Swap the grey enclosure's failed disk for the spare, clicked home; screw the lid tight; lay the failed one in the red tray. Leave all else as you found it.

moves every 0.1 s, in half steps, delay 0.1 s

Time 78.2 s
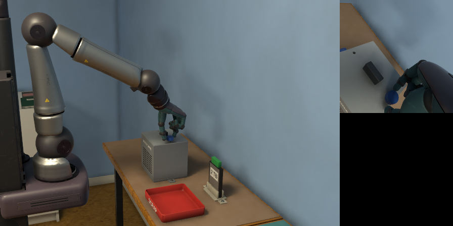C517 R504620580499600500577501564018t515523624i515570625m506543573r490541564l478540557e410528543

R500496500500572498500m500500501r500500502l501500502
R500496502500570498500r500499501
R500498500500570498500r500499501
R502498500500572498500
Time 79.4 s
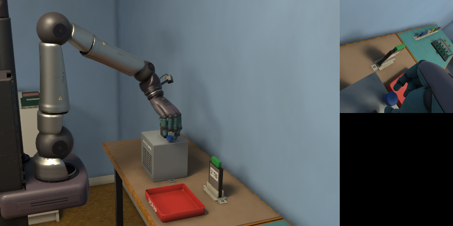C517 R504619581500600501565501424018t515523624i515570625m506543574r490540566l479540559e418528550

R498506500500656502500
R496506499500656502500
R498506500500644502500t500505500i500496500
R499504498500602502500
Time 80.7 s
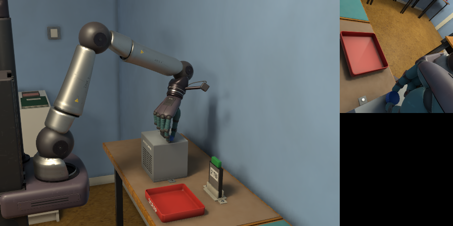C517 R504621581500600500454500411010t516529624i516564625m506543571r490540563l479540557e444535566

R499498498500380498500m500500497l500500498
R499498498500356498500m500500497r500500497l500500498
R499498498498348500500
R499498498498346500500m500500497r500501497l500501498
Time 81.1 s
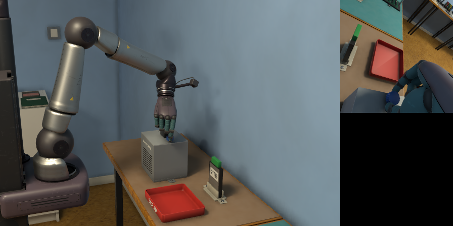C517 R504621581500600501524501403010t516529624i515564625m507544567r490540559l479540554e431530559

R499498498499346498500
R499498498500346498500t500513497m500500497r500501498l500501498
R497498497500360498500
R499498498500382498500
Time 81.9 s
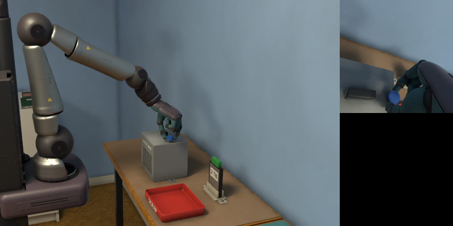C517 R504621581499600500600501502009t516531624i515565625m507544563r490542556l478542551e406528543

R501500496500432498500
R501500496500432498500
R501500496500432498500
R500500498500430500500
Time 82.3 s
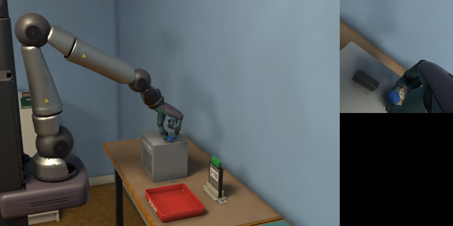C517 R504621581500600500592500540010t516531624i515565625m507545562r490543556l478542551e405528542

R500500498500426500500
R500498500500424500500
R500498500502416499500
R500498500502398499500
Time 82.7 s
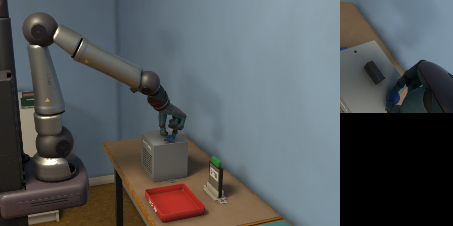C517 R504621581500600499564501577010t516531624i515565625m507545562r490543556l478542551e412528546

R502498499502378499500e606512588
R502498499500362498500
R502500500500352498500
R500500500500348500500
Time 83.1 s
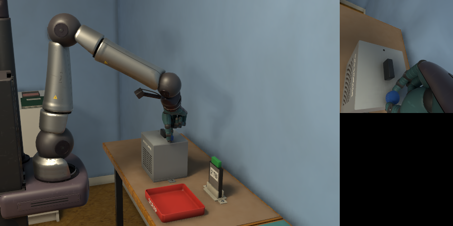C517 R504621581501600499497501600010t516530625i516565625m507545562r490543556l478542551e430530560

R498500500501344502500
R499500498501344504500e599544551
R499500498499360504500t498509497i501491497
R499498498500442502500t499503499i500497499
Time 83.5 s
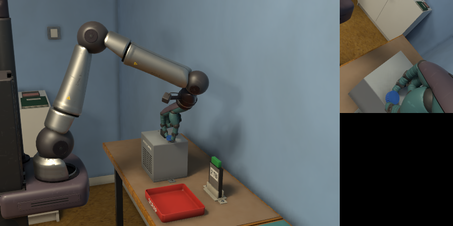C517 R504621581501600500429500570010t517530625i516565625m507545562r490543556l478542551e443535566

R498496500500536502500t500499500i500501500
R499492498500608500500t500497500i500503500e447472472
R499492498500640500500t500496500i500504500e417462463
R499492498500650500500e392460453
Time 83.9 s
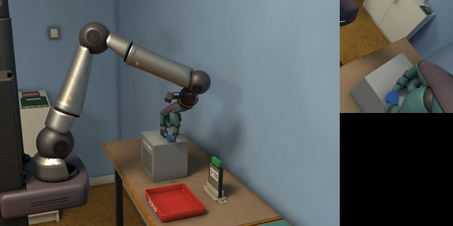C517 R504620581501600500449501586015t516527624i515567625m507545562r490543556l478542551e441534565

R499494498502654500500t500497500m500499503r500499502l500499501
R499494498502650500500t499498500m500499506r500496504l501498505
R497496497502644500500r500499505l500499503
R497498497500626500500m500500506r500497505l501499506
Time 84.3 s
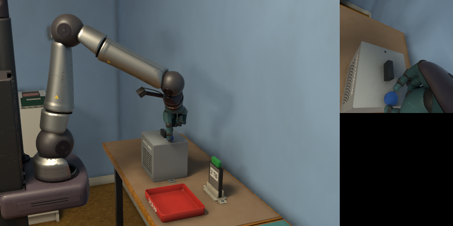C517 R504619581500600500521501598018t516524624i515569625m507544566r490541559l478540554e426529558

R499498498500606498500m500500506r500500506l501499504
R500498500501588496500m500500502
R500498500501580496500m500500502l500500502
R500498500500574498500m499500502r500500502l500500501
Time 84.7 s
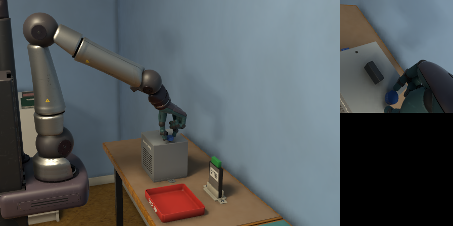C517 R504620580499600500577501564018t515524624i515569625m507544571r490540565l479539559e409528542

R500496500500572498500
R501496502500570498500
R501498502500570498500m500500501
R502498500500570500500
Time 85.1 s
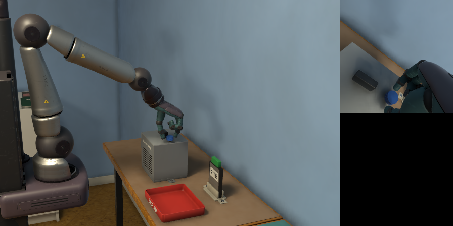C517 R504619581500600500594500533018t515524624i515570625m506544574r490540566l479539559e405528540

R500498498500574500500
R502498499500580498500
R502498499500584498500
R502498499500598498500
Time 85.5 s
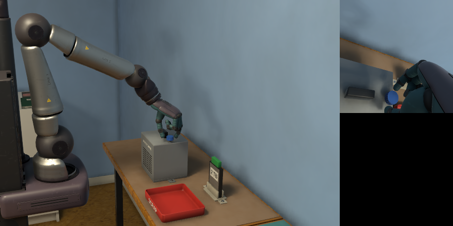C517 R504619581499600500600501492018t515524624i515570625m506544574r490540566l479539559e405528542

R503498497500620500500
R500500498500640500500
R500500498498650500500
R500502500498654500500
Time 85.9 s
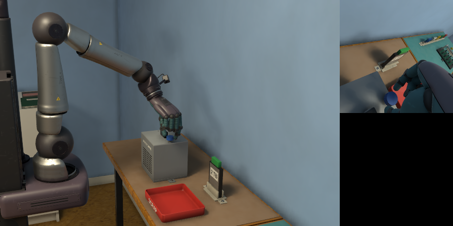C517 R504619581500600501573501432018t515524624i515570625m506544574r490540566l479539559e416528549

R498506500498654501500
R498508500500656502500
R496508499500654502500t500502500
R499504498500626502500t500505500i500497500
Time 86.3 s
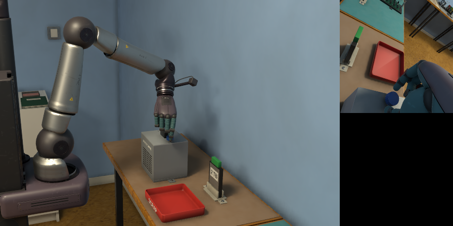C517 R504620581501600500495500400018t515524624i515570625m506544574r490540566l479539559e434531561

R499502498500578502500
R499500498502536500500t500505500i500497500
R497500497502512500500t500504500i500496500
Rt499500500
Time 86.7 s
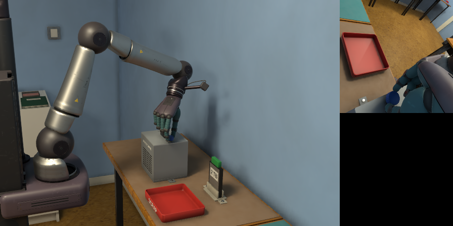C517 R504621581501600500452500413012t516528625i516567625m506544574r490540566l479539559e444536567

R499500498i500496500
Rt500504499i500499500
Rt501510498i501495499m500500498r500500498l500500499
R500500500500490500500t501515496i501490497m500500497r500500497l501500497
R499500498500448500500i501489496
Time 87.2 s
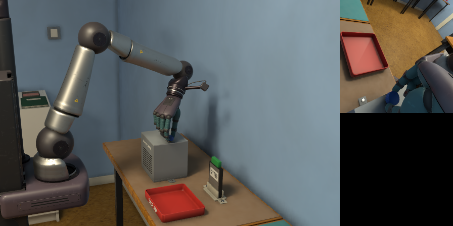C517 R504621581500600500451500413011t515529625i516565625m506544574r490540566l479539559e444536567

R499498498500400500500t501514496i501488496m500500497r500500497
R499498498500366500500m500500497r500500497l501500498
R499498498500350498500m500500497l500500498
R499498498500346498500m500500497r500500497l500500498
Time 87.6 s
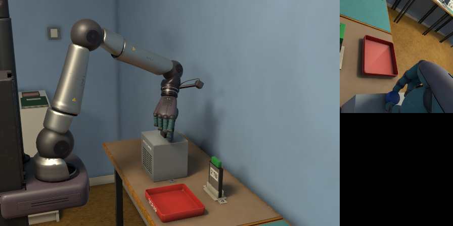C517 R504621581500600500492500400009t516530624i515565625m506544570r490540562l479539556e437533563

R499498498500346498500m500500497r500500497l500500498
R499498498498346500500
R499498498499352498500m500500497r500501497l500501498
R499498498499370498500
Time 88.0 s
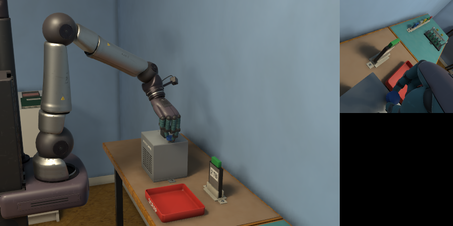C517 R504621581499600501571501430009t516530624i515565625m506544566r490540559l479540554e419528551

R499498498500392498500
R500498498500408498500t500513496i502488497m500501498r499501499l500501499
R500498498502416499500
R500498498502424499500
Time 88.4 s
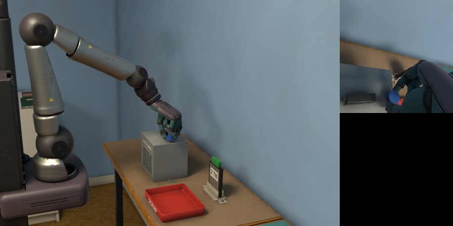C517 R504621581499600500599501490009t516531624i515565625m506544564r490541557l478541552e407528544

R500498498500430498500t499512497r500502499l500501499
R500498498500432498500
R500498498500432498500
R502500499500430498500
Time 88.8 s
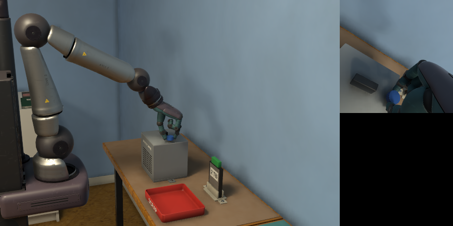C517 R504621581499600500595501531009t515531624i515565625m506545563r490543556l478542551e405528542

R502500499500428498500
R502498499500426498500
R500498500500422498500
R500498500500408498500
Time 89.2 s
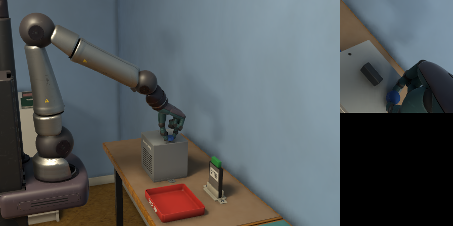C517 R504621580500600500572501569009t515531624i515565625m506545563r490543556l478542551e411528545

R500498500500388500500
R502498500502370500500e617514593
R502498500502356500500
R500500500502348500500
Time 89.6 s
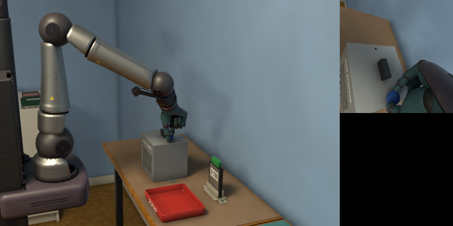C517 R504620581500600499528501596010t514531624i515565625m506545563r490543556l478542551e422528554

R498500500502344500500
R499500498501344502500e608544554
R499500498500344502500
R499500498499372504500
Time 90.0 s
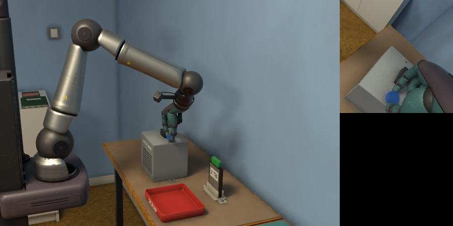C517 R504620581502600500445501584010t515530625i515564625m506545563r490543556l478542551e441534565

R499500498499418504500
Rt501513496
hold
hold
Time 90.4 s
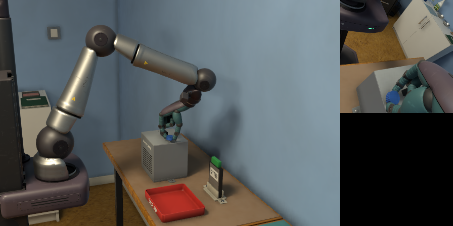C517 R504621581500600500409500542010t515530625i515565625m506545563r490543556l478542551e449538569

hold
R498490500
R498480500499506498500
R498472500497526497500
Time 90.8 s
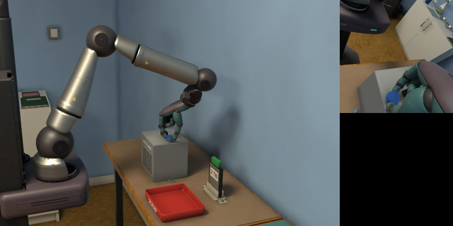C517 R504620581500600500409500541010t515530624i515565625m506545563r490543556l478542551e449538569

R496466499491552494500
R496460499488586489500e435472478
R495454505486610482500e405462466
R484454523485620478500
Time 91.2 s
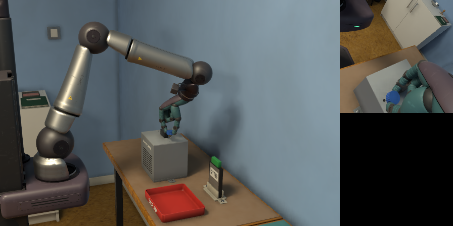C517 R504614581504600493432508573010t515530624i515565625m506545563r490543556l478542551e440534566

R470458544484618473500
R449472582482604473500
R431484613481588470500
R420494631481574470500
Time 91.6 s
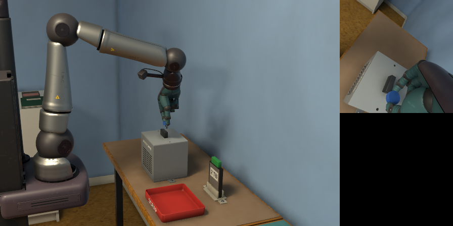C517 R498609591510597477488524596010t515530624i515565625m506545563r490543556l478542551e418528553

R419498634481566468500
R425510626484562465500
R433524613484560463500
R439538602487560462500
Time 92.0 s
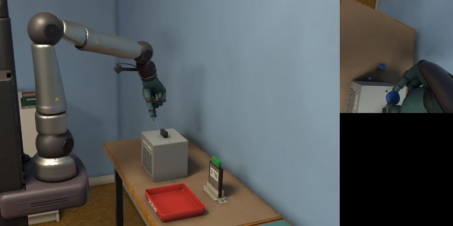C517 R486610611516591461528534590010t515530624i515565625m506545563r490543556l478542551e413528546

R451560582488564458500
R464580563489568452500
R475602543490570448500e505516627
R487624528492570442500e493532661
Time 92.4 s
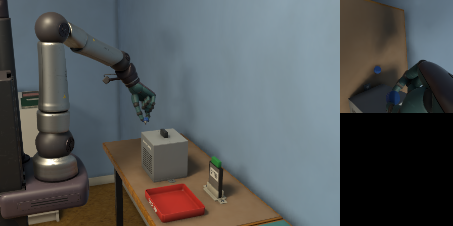C517 R479622623520582447566529570010t515530624i515565625m506545563r490543556l478542551e416529560

R494638515492566440500e478554688
R499644506494560443500e470574695
R500636500496548451500
R500612498500530467500
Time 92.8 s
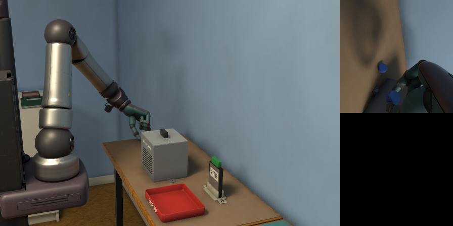C517 R478641625524573436589509544010t515530624i515565625m506545563r490543556l478542551e414535583

R499584496
R501554496
R499534496
R499516498500500500500
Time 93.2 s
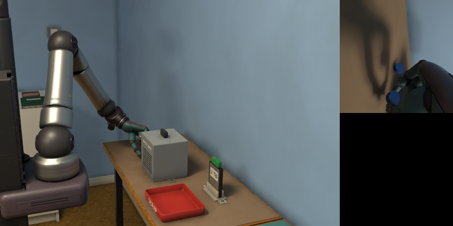C517 R478656624525571434594500535010t515530624i515565625m506545563r490543556l478542551e411547601

hold
hold
hold
Rt501508498i501492498
Rt500502500i500498500
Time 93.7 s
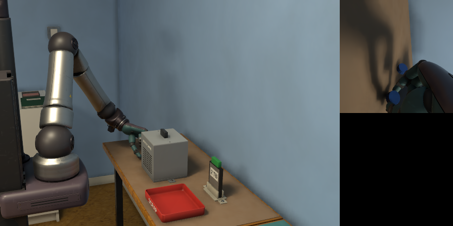C517 R478657625525571434594500535010t515530624i515565625m506545563r490543556l478542551e411547602

Rt500498500i500502500
Rt500496500i500503500
Rt500492500i500506500m500500501r500500501l500500501
Rt500492500i500507500m500499505r500498504l500498504
R500500498500498500500t500495500i500504500m500500506r500499503l501497504
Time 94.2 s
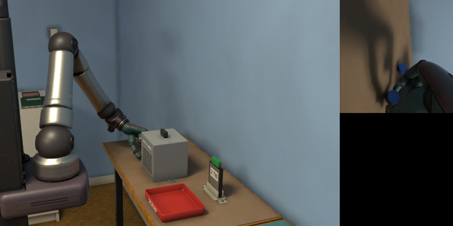C517 R478657624525571434594500535016t515526625i515568625m506545563r490543556l478542551e411547602

Rm500500506r500498506l501499503
Rm500500506l501498503
Rm500499505r500500504l501498503
R497482503500498502500m500499504r500500503
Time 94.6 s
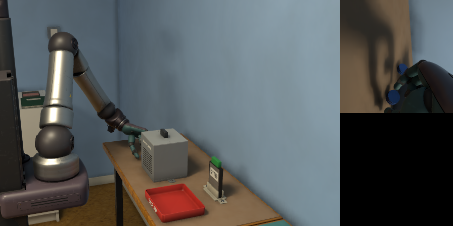C517 R478657624526571434593500536022t515521625i515573625m506544570r490541562l478540555e411547602

R493456511498492508500m500500502l500500502
R493418513494474523500t500492500i500508500m500500501r500500502
R497382505486450546500r500500502
R501362494481432561500l500501501
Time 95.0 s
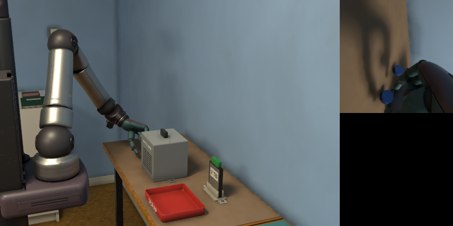C517 R477649626526571435590507543027t515518625i515576626m506544574r490541565l479538558e413539591

R506356485477424566500i500502500e546430330
R509362482478422565500e539454351
R516376469482420564500e525470374
R528390453487420561500e511482400
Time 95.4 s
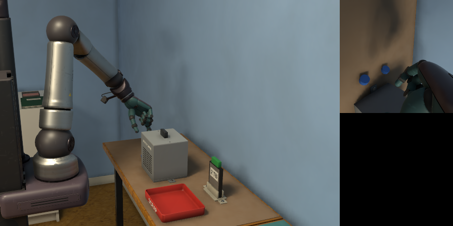C517 R478629625525572436562539568034t515513625i515580625m506544574r490541566l478539559e419531570

R543412428497422555500
R559436403509428546500
R575460383521432540500
R585480367527434533500
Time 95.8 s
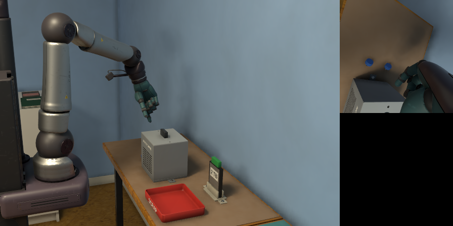C517 R485613613528580447508553584034t515513625i515580625m506544574r490541566l478539559e418528552

R579498373539438526500
R555518404564448516500
R531530442581462508500
R514532470576478500500
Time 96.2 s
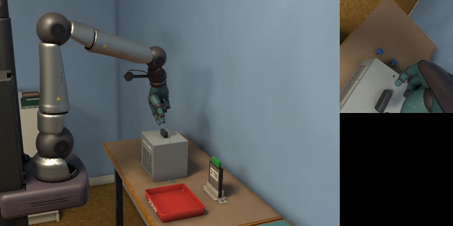C517 R497614596527594478472529591034t515513625i515580625m506544574r490541566l478539559e418528550

R508528485556488498500
R503524495532494498500
R500522498t501509500i500492500
R498516500t501513500i500488500
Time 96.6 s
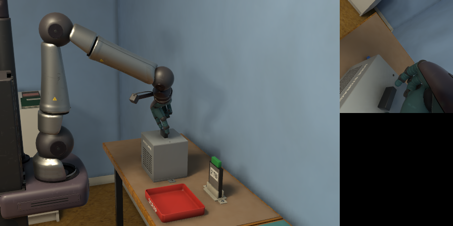C517 R498619594528596510465501594034t515513625i515580625m506544574r490541566l478539559e421528551

Rt500512500i500488500
R499502498500498500500t500503499i500497499r500500499
Rt501510498i502490498m500500498r500500497l501500498
Rt502518495i503482495m500500497
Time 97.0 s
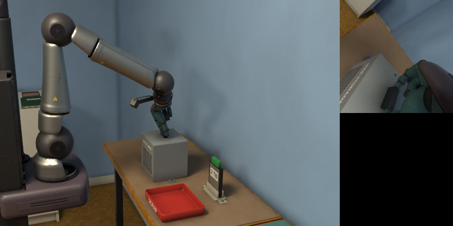C517 R498620594528595511464500593025t515519625i515575626m506544574r490541566l478539559e421528551

Rt502519495i503481495m500500497r500500497l501501497
Rt501520495i502479495m500500497r500500497
Rm500500497r500500497l501500498
R498494500m500500497r500500497l500500498
R498484500m500500497r500500497l500500498
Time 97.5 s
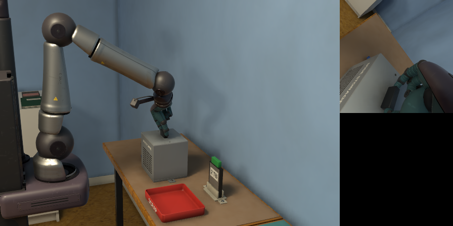C517 R498621594528595511464500593023t515521624i515574625m506544570r490541562l479540556e422528551

R499466506
R501446513500498498500m500500497r500501497l500501498
R504446549500494500500
R510464591500492500500m500500497l500501498
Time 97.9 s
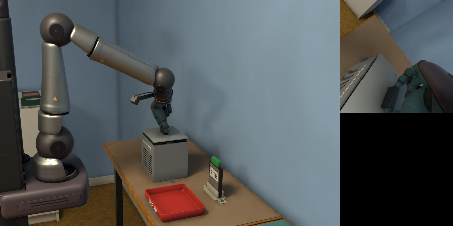C517 R498616595528595511464500593023t515521624i515574625m506544566r490541559l479540553e420528550

R513484629500490500500m500501498r499501498
R517494648500490500500
R518496653500490500500
R517498655502490500500
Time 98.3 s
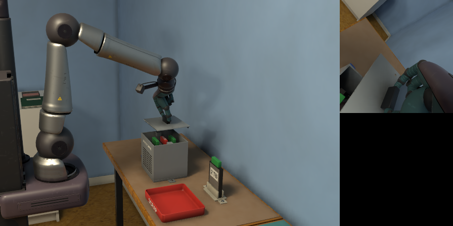C517 R501612616527596512458501591024t515520624i515574625m506545563r490542556l478541551e428529556

R517502655502490499500
R516506652502488499500
R514528644502488499500e566538580
R514556627502486499500e566544582
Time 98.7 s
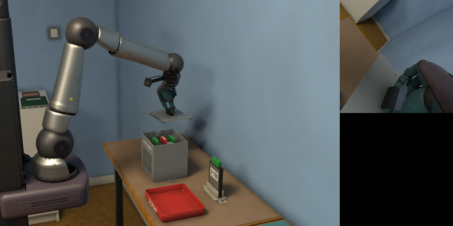C517 R504613642526596514453500588024t515521624i515574625m506545563r490542556l478541551e439534567

R509590597502488499500
R507614564502488499500
R502630532502488500500
R501638511500490498500
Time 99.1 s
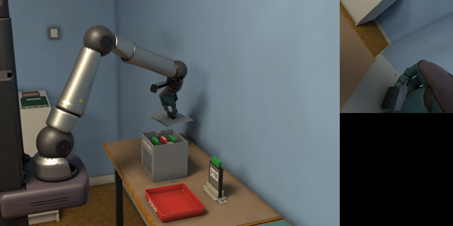C517 R505625657525596516447500585024t515521624i515574625m506545563r490542556l478541551e447540576

R500628500500490500500
R499608496
R499578496e534532519
R499552496502498499500e521522516
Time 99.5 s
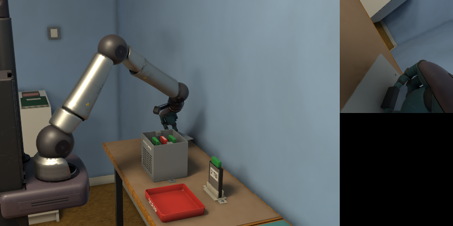C517 R506646659524596517442500582024t515521624i515574625m506545563r490542556l478541551e457547581

R499530496e512514511
Re507508506
R499502498
hold
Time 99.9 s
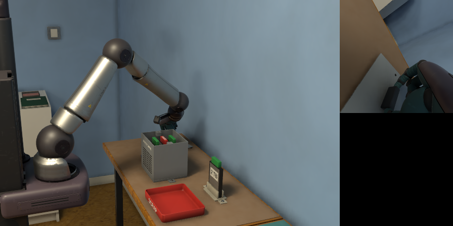C517 R506654659524595518442500581024t515521624i515574625m506545563r490542556l478541551e459550583

hold
R499500498500498500500t501513498i501486498r500501500
Rt500503500i500497500r500501500
Rt500498500i500501500r500499500
Rt500497500i501504500r500499500
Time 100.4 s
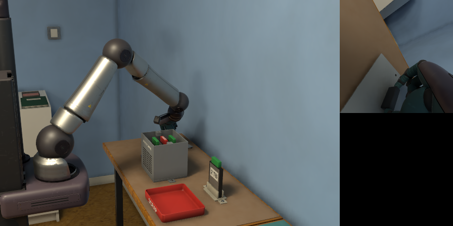C517 R506654659524595518441500581025t515519624i514574625m506545563r490543556l478541551e459550583

Rt500493500i500506500m500500501r500499501l500500501
Rt500493500i500507500m500499505r500498503
Rt500495500i500504500m500500506r500499506l500498505
Rm500500506r500500504l500499503
